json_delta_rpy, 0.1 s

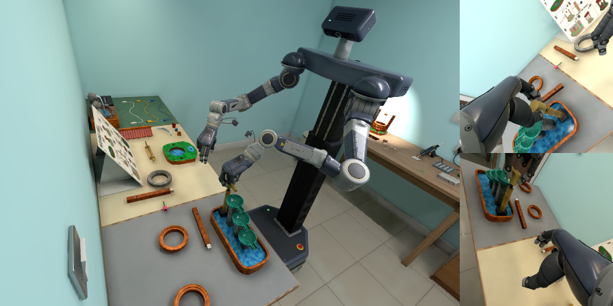R 553 -139 175, 0 0 -100, 75 66 0, 80, tips 15 -1 124, 24 94 125, 6 94 125, -10 40 66, -22 39 59. L 573 102 209, 0 0 -100, -98 18 0, 16, tips 14 -30 124, 24 -60 126, 6 -62 125, -10 -43 56, -22 -42 51. Base. Camera 977 646 789, -48 -69 -55, -86 49 14

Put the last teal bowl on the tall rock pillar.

{"left": {"position": {"x": -0.8, "y": 0.9, "z": -2.9}, "grip": 0.01}}
